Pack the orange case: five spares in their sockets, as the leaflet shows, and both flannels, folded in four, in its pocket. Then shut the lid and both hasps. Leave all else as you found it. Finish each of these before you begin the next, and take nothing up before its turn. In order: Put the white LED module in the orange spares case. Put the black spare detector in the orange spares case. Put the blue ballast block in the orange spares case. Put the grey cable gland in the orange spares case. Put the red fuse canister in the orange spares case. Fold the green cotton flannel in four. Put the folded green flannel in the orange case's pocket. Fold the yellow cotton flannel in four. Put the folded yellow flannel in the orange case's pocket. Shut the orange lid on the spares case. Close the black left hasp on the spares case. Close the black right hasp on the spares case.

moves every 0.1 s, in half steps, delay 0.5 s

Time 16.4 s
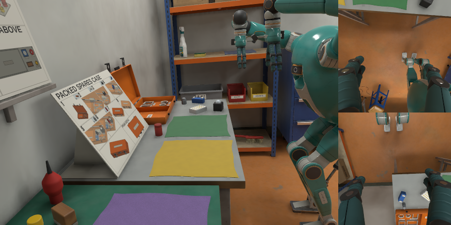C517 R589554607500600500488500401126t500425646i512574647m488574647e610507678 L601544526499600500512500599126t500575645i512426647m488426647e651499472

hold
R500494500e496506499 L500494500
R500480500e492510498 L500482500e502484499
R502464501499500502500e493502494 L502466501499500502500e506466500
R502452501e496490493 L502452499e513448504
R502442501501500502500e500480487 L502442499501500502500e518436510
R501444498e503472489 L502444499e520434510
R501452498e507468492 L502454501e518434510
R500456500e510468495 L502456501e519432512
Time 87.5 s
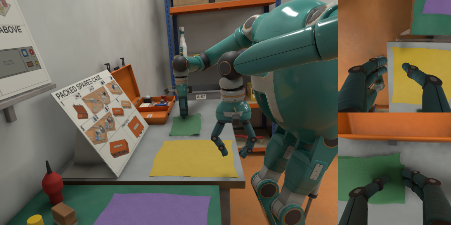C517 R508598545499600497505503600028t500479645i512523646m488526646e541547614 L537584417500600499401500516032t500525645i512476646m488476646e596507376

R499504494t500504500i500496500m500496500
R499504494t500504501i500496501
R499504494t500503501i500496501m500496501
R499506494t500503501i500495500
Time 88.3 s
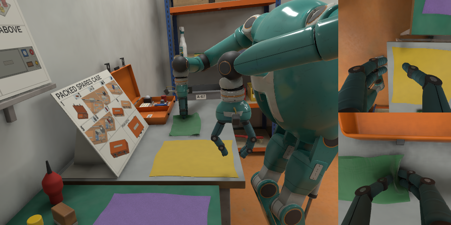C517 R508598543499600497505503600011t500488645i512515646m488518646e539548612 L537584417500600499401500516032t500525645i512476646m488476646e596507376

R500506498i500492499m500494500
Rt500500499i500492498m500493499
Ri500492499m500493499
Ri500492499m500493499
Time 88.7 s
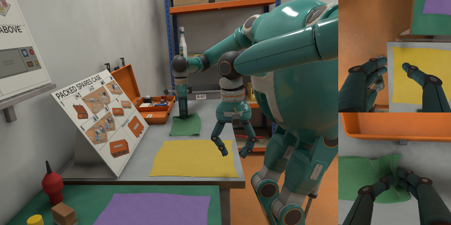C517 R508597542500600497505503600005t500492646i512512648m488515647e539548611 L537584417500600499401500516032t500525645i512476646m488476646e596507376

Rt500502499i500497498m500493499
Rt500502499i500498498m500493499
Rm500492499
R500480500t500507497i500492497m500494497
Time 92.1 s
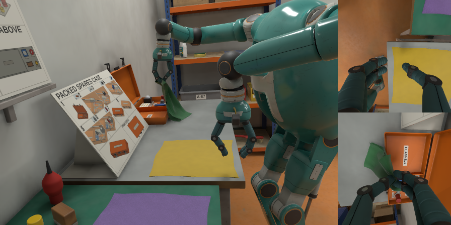C517 R483557558485599502401485508000t500492645i512505647m488502645e533513619 L537584417500600499401500516032t500525645i512476646m488476646e596507376

R427516492502500514500
R455510495501500510500
hold
hold
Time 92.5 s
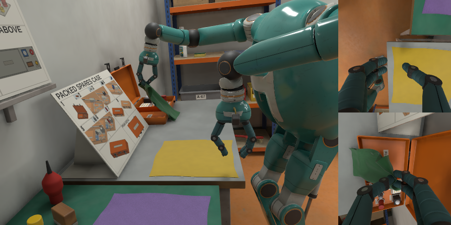C517 R464559556473596503404473506000t500492645i512505647m488502645e528515611 L537584417500600499401500516032t500525645i512476646m488476646e596507376

hold
hold
hold
hold
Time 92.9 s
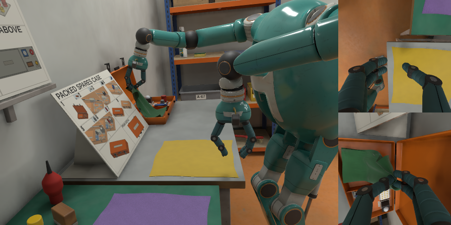C517 R451562554466594504406466506000t500492645i512505647m488502645e524517603 L537584417500600499401500516032t500525645i512476646m488476646e596507376

R500500500
R500502500
R499524494498508498500
R499552488496516496500
R500566486493518495500
R508566483493516493500
R521562486494512487500
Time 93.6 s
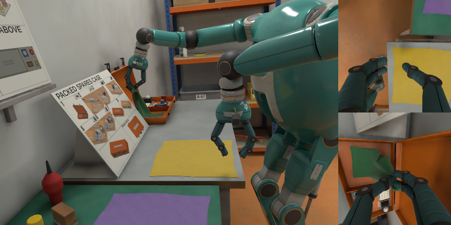C517 R451561555466594504406466506000t500492645i512505647m488502645e524517603 L537584417500600499401500516032t500525645i512476646m488476646e596507376

R531558487498504478500
R535556488497500474500
R537558490497500474500
R533554490495500474500
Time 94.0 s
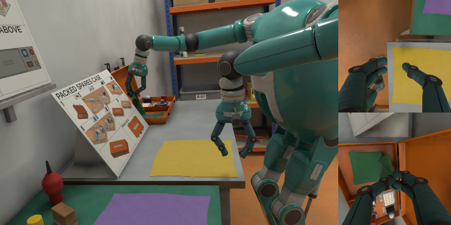C517 R451571552469595504406468515000t500492645i512505647m488502645e524521601 L537584417500600499401500516032t500525645i512476646m488476646e596507376

R527548491495500474500i500475486
R517530494498500484500t500523486i500481489m500485491
Rt500509495i500495496m500498498
Rt500495500i500508499m500510501
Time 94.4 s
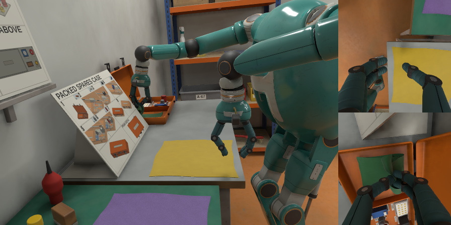C517 R457582550480598503404480521000t500492645i512505647m488502645e524528597 L537584418500600499401500516032t500525645i512476646m488476646e596507376

Rt500492501i500510500m500513502
Rt500491502i500511501m500513502
Rt500494501i500506501m500507501
Rt500498500i500502500m500502500
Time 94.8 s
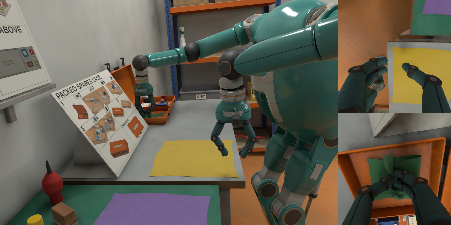C517 R464593548499600500402499521000t500492645i512505647m488502645e524532592 L537584417500600499401500516032t500525645i512476646m488476646e596507376

Rm500499500
R512500497t500501500i500499500
R527500493
R535500492
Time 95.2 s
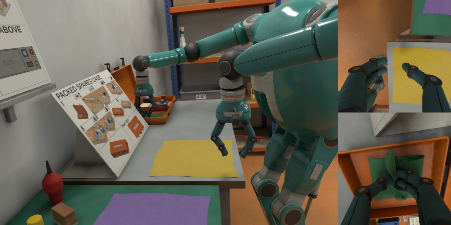C517 R464594548499600500402499521011t500485645i512514646m488514647e524532592 L537584417500600499401500516032t500525645i512476646m488476646e596507376

R537502490500500498500
R537502490
R537502490t500498500i500502500m500502500
R529488493t500491500i500509500m500509500
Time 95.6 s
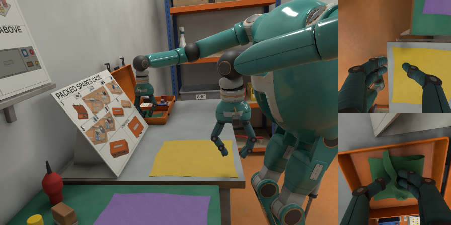C517 R465594547499600500402499521015t500483645i512515646m488515647e524532593 L537584417500600499401500516032t500525645i512476646m488476646e596507376

R518466496
R511446507e496472521
R510436519e499464528
R512432535
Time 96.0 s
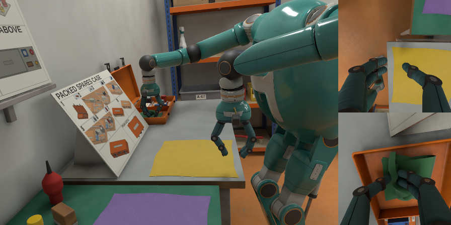C517 R473594545500600500402500521014t500484646i512515647m488515647e526534597 L537584417500600499401500516032t500525645i512476646m488476646e596507376

R513430543
R511456531
hold
hold
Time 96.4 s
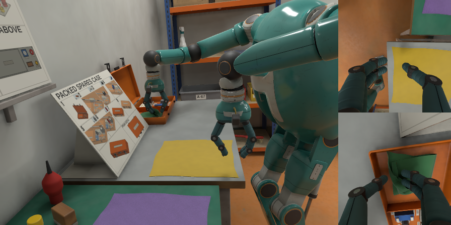C517 R477587545500600500402500521030t500476646i512523647m488523647e527532601 L537584417500600499401500516032t500525645i512476646m488476646e596507376

R498500500
hold
hold
R490508499500472500500t500507500i500493500m500492500
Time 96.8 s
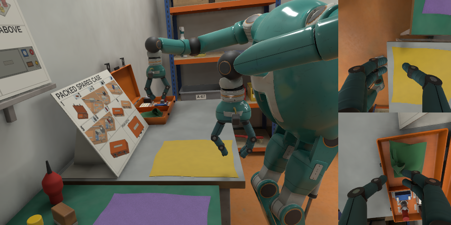C517 R480574552500600500402500521032t500475646i512524647m488524647e528525608 L537584418500600499401500516032t500525645i512476646m488476646e596507376

R480516498500442500500t500503499i500498499m500497499
R475520497500432500500t500513496i500490497m500489497
R475518497500432500500t500505500i500495500m500494500
R474518497500430502500t500503501i500497501m500496501
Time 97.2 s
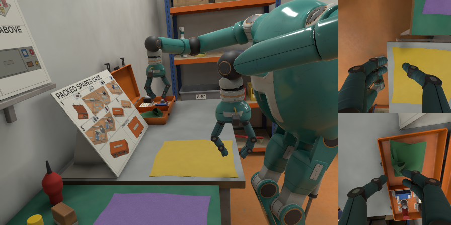C517 R480574552500600500402500521032t500475646i512524647m488524647e528525608 L537584417500600499401500516032t500525645i512476646m488476646e596507376

R474518499500430502500t500501502i500499502m500498501
R476518499500432500500t500502500i500499500
R476518499500432500500t500514494i500489496m500489496
R476518499500430500500t500501500i500497500m500499500
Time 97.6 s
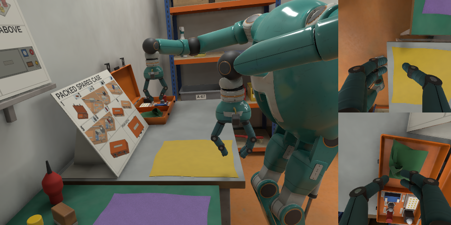C517 R477577552500600500401500488021t500481644i512519646m488519646e527525606 L537584417500600499401500516032t500525645i512476646m488476646e596507376

R475516497500430500500t500505498i500495498m500495498
R475518497500432500500t500494503i500503502m500504502
R475522497500434500500
R480528498500446502500e494500483
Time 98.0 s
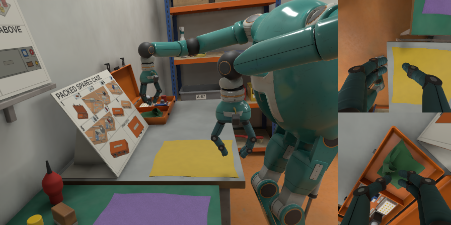C517 R471580552500600500419500441013t500485645i512516647m488514647e525525602 L537584417500600499401500516032t500525645i512476646m488476646e596507376

R488532499500462502500
R498534502500480500500
R508534503
R521522506
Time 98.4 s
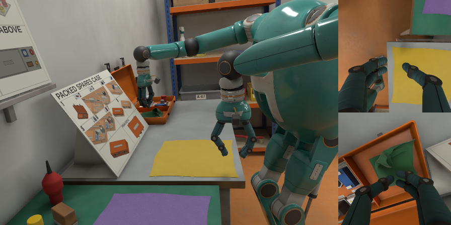C517 R466584551500600500459500409002t500490643i512510645m488510645e524526598 L537584417500600499401500516032t500525645i512476646m488476646e596507376

R531508511
R534502512
R536502512
R533502510
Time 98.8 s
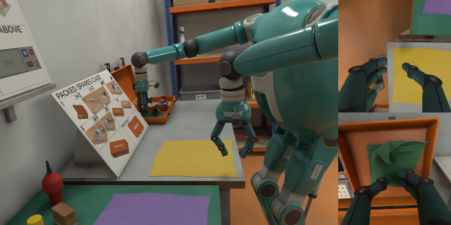C517 R463591551500600500487500401009t500486645i512513647m488513647e523527595 L537584417500600499401500516032t500525645i512476646m488476646e596507376

R532502513
R530504513
R530504515
R528504515
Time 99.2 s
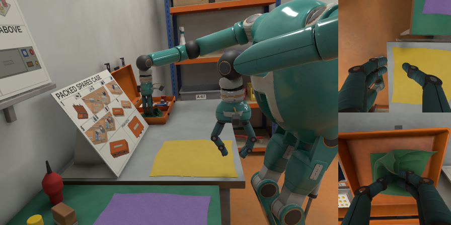C517 R468594553500600500488500401009t500486645i512513647m488513647e526529601 L537584417500600499401500516032t500525645i512476646m488476646e596507376

R526502513
R519486512
R513464505500502500500t500496500i500504500m500504500
R504444496500510500500t500488500i500511500m500511500
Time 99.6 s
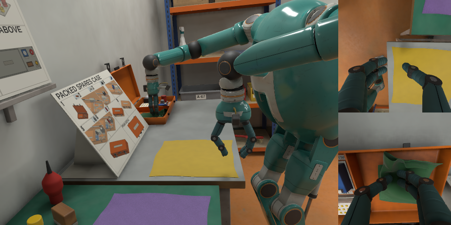C517 R476595556500600500488500401009t500486645i512513647m488513647e529530607 L537584417500600499401500516032t500525645i512476646m488476646e596507376

R496432484500518500500t500489500
R491424473500532500500m500508500e482464484
R492428467500540498500
R493454477500528498500
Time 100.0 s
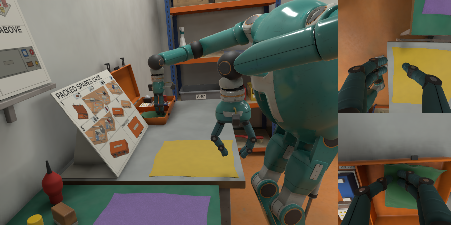C517 R481594558500600500487500401009t500486645i512513647m488513647e532530613 L537584417500600499401500516032t500525645i512476646m488476646e596507376

R497484492
hold
hold
R526504463500514502500 L500504500
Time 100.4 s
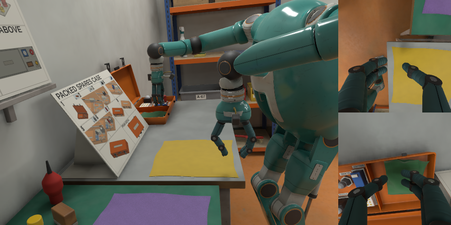C517 R481580555500600500474500404030t500476645i512522647m488522647e530523612 L537584417500600499401500516032t500525645i512476646m488476646e596507376

R552510428500530502500 L500506500
R565512414500534500500 L502508500
R565512414500536500500 L500508500
R565512416500536500500 L500508500502500500500
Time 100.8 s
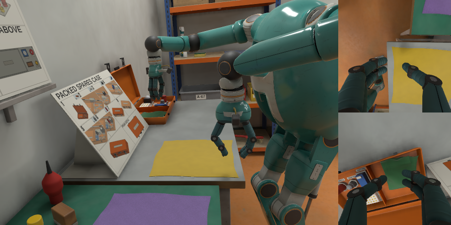C517 R480574553500600500462500408032t500475645i512524647m488524647e528521610 L537584417500600499401500516032t500525645i512476646m488476646e596507376

R563512415500536500500 L500508500
R563510417500536500500 L500508500
R565510414500536502500 L500508500
R563512415498536502500e488514431 L500508500
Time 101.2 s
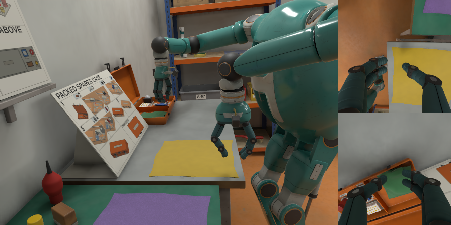C517 R487575543499600500449499414032t500475645i512524647m488524647e526524605 L537584418500600499401500516032t500525645i512476646m488476646e596507376

R561512417498536500500e488494431 L500508500
R563512417500536500500e492496424 L500508502
R563510415500536500500e499510418 L500506500
R565512416498536500500e505522417 L502510500
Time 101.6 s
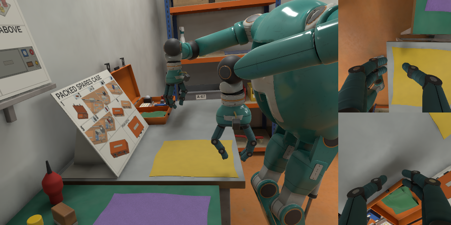C517 R503578522499600500426500432032t500475645i512524647m488524647e523530593 L537586418500600500401500516032t500525645i512476646m488476646e596508376

R563510417498536500500e507504417 L500506500
R563510417498536500500e509490415 L500506502
R563512415498536502500e516496412 L500508502
R560522421498536500500 L500510502
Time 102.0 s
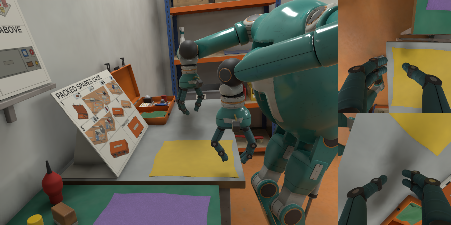C517 R517580504498600501411498454032t500475645i512524647m488524647e521530577 L537588418500600500401500516032t500525645i512476646m488476646e595509376

R554528428498536500500 L500506500
R546542439498536500500 L500506500502498500500
R537550452498532502500 L500508500
R521534474498520502500
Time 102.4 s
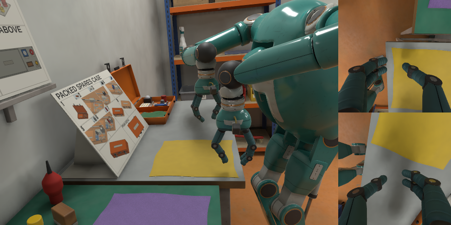C517 R529582488498600501403498476032t500475645i512524647m488524647e522531558 L537589418500600500401500516032t500525645i512476646m488476646e595510376

hold
R498502500
hold
R498502502500500498500 L498502498
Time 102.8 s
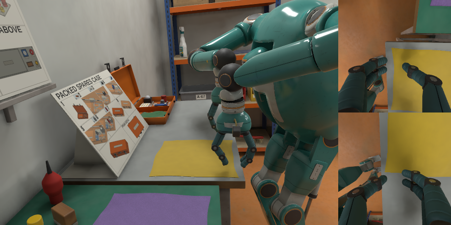C517 R542589469497600501400497507032t500475645i512524647m488524647e529536542 L537591418500600500401500515032t500525645i512476646m488476646e595511376

R490514503500502498500 L487514493498504502500
R484526502500504498500 L479526490498506502500
R488520501 L483520494
hold
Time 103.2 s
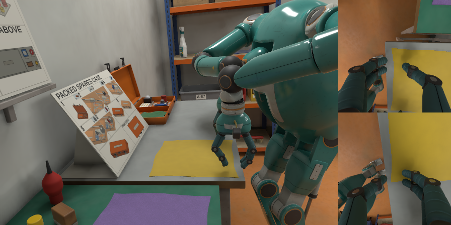C517 R545593466496600501401496515032t500475645i512524647m488524647e532539539 L537592418500600501401500515032t500525645i512476646m488476646e595511376

hold
R500500500
hold
R498502500 L500502500
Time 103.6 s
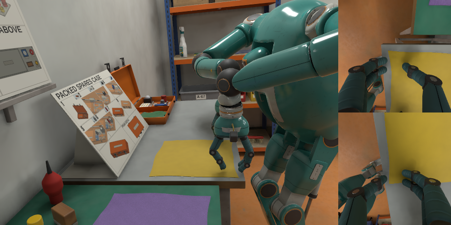C517 R543596466498600501401498517032t500475645i512524647m488524647e532540540 L535595417499600500402499517032t500525645i512476646m488476646e594513377

R500504500 L500504500
R500504500 L500506500
R500504500t500504500i500496500m500495500 Lt500496500i500504500m500504500
R498504500t500505500i500495500 L500506500i500505500
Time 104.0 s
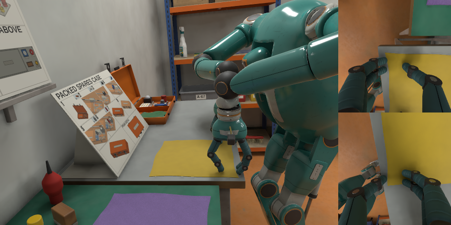C517 R543597466498600501402498517032t500475645i512524647m488524647e532540540 L534596417499600500402499518032t500525645i512476646m488476646e593514377

R496504500i500495500m500495500 L498506500t500496500m500504500
R494504501t500505500i500495500m500495500 L496504500t500496500i500505500m500504500
R492504501t500504500i500495500m500495500 L494504501t500496500i500504500m500504500
R492504501t500504500i500495500m500495500 L494506501t500496500i500504500m500504500
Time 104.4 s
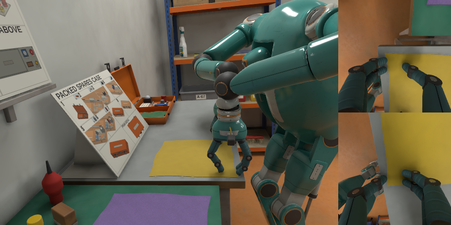C517 R543598466498600500402498517032t500475645i512524647m488524647e532541540 L534596417499600500402499518032t500525645i512476646m488476646e593514377

R492504501t500504500i500495500m500495500 L494504501t500496500i500504500m500504500
R492504501t500504500i500495500m500496500 L496504500i500504500m500504500
R492504501t500504500i500495500m500496500 L494504501t500497501i500504500m500504500
R492504503t500504500i500495500m500496500 L494504501t500497501i500504500m500504500
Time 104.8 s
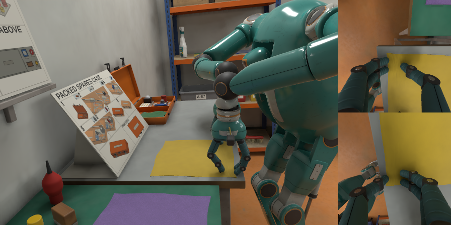C517 R542598466498600500401498517022t500479645i512519647m488519646e532541540 L533596417499600500402499518023t500521645i512481646m488480646e593514377

R492502503t500505500i500495500m500496500 L494504501t500497501i500504500m500504500
R492504501t500505500i500495500m500495500 L494504501t500497500i500504500m500504500
R494504501t500505500i500495500m500495500 L494504499t500497500i500504500m500504500
Rt500505500i500495500m500495500 Lt500497501i500504500m500504500
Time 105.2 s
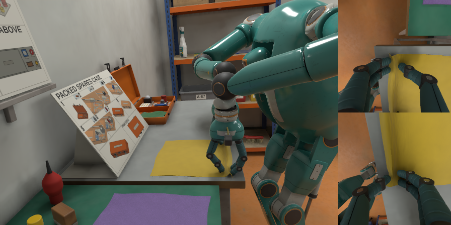C517 R541598467498600500401498517012t500484645i512513647m488513646e532540540 L532596417499600500402499518014t500516645i512485646m488485646e592515377

Rt500506500i500494500m500495500 Lt500497501i500504500m500505500
R498504500t500501499m500494499 Lt500497501i500505500m500505500
Rm500494499 Lt500496500i500506500m500505500
Rt500504498i500497498m500498499 Lt500501500i500507499m500507499
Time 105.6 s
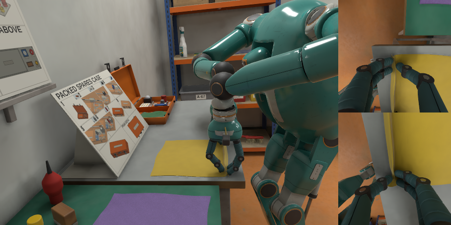C517 R539598467498600500402498517004t500487646i512507647m488510647e531540541 L531596417499600500402499518004t500511645i512490646m488489646e591516378

Rt500516493i500489494m500490495 Li500508499m500508499
Rt500527486i500481489m500482490 Lt500491496i500508496m500508496
Rt500532480i500475485m500476486 Lt500479490i500516492m500515492
Lt500468481i500523486m500523486
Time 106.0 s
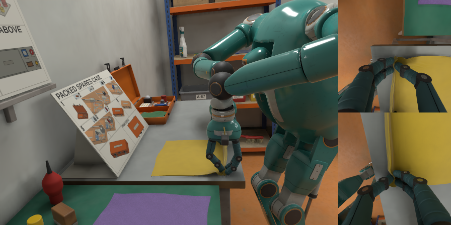C517 R539597467498600500402498517000t500489647i512504648m488507647e531540541 L530596417499600500402499518000t500508646i512492647m488492647e590516378

Lt500468479i500525485m500525485
R502478502 L502482498t500469480
R502434502 L500434498
R500422502 L498420498498500500500
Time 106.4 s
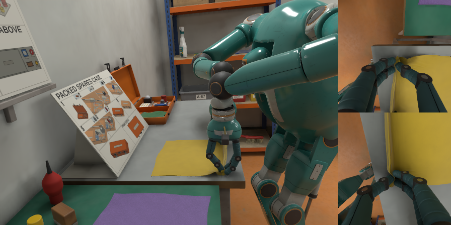C517 R539597467498600500402498517000t500491645i512504647m488505647e531540541 L530596417499600500402499518000t500510646i512495648m488495648e590516378

R500456502 L500454498
hold
hold
hold
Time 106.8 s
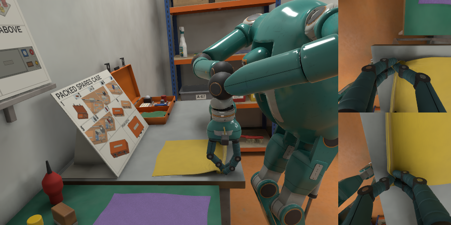C517 R539596467498600500402498517000t500492645i512503647m488505647e531539541 L531595417500600500402499518000t500505644i512497646m488496646e590515378

hold
R462490506 L460486502
R425480510 L422476507
R409482512 L408478508
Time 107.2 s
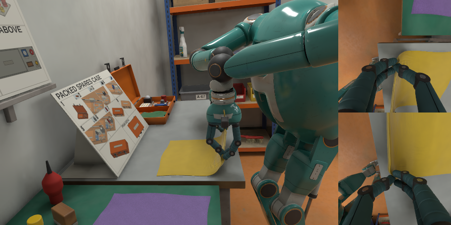C517 R539586467498600500402498517000t500492645i512503647m488505647e529535540 L531585417499600500402499518000t500505644i512497646m488496646e592510377

R411492512 L410488508
R415508511 L416506507
R419526513e495492507 L420524507
R425540512e498498502 L426538506
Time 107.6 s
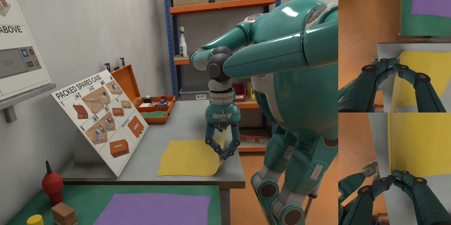C517 R538585467498600500401498517000t500492645i512503647m488505647e529534541 L530584417500600500402500518000t500505644i512497646m488496646e589511378

R431546510 L432544507
R447548508 L446546506
R461544508t500529481 L462542502t500473482i500521488m500523487
R479528506t500521488i500483490m500484491 L480528500t500481488i500514492m500515491
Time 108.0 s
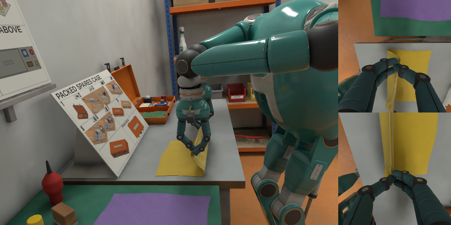C517 R517583469498600501402498517000t500492645i512503647m488505647e526530543 L509581420500600500402500518000t500505644i512497646m488496646e575516385

R492512503t500505496i500499496m500498497 Lt500497497i500499498m500501497
Rt500493500i500510499m500509500 Lt500510501i500489501m500491500
R500504502t500491501i500512500m500510500 Lt500512502i500487501m500489501
Rt500490502i500512501m500511501 Lt500512502i500488501m500490501
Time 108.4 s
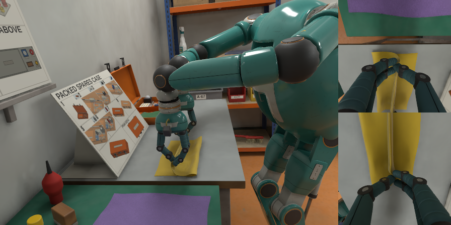C517 R503591471498600501402498517000t500492645i512503647m488505647e527530542 L495590422500600500402500518000t500505644i512497646m488496646e564523394

Rt500495501i500506501m500505501 Lt500506501i500494501m500495501
Rt500499500i500501500 Lt500501500i500499500m500499500
R498500500m500499500 L498500502i500501500
R484500502 L484500504
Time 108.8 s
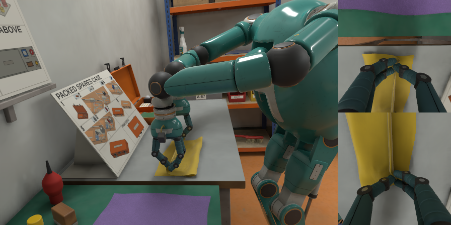C517 R501595472498600501402498517000t500492644i512506645m488507646e528532541 L492593422500600500402500518000t500507644i512494645m488493646e562525396

R470500503i500499500 L470500505
R466502506 L464502506
R466502506t500495500i500504500m500505500 L466502506t500504500i500496500m500496500
R470496505t500491500i500509500m500509500 L470496505t500509500i500491500m500491500
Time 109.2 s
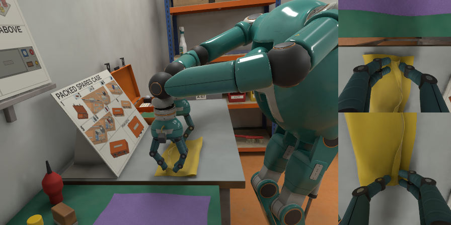C517 R501595472498600501402498517016t500483645i512516647m488516647e527532542 L492593422500600500402500518016t500517646i512484647m488484647e562525396

R474486503 L474486505t500508500m500492500
R484468502 L482468504
R494456503500506500500t500497500i500504500m500504500 L494452501498502500500
R506470503498526500500t500492500i500509500m500509500 L520444496498514500500
